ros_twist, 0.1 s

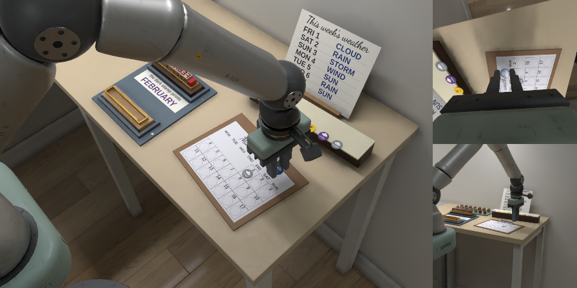R 529 -225 829, 1 0 -100, -99 12 -1, 21. Camera 152 -555 1548, 36 50 -79, 74 -67 -9

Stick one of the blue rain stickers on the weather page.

twist: {linear: {x: -0.116, y: 0.073, z: -0.062}, angular: {x: 0.00, y: 0.01, z: -0.16}}
gripper: {position: 0.019}
